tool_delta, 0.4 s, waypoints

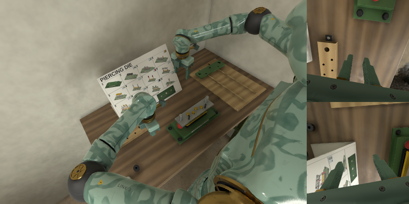R 83 625 664, 0 100 0, 70 0 -71, 68. L -88 664 345, 0 100 0, 47 0 -88, 24. Base. Camera 779, -9 79 61, 99 12 0

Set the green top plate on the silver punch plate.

R500500500500500500500 L500500500500500500500 B496472572
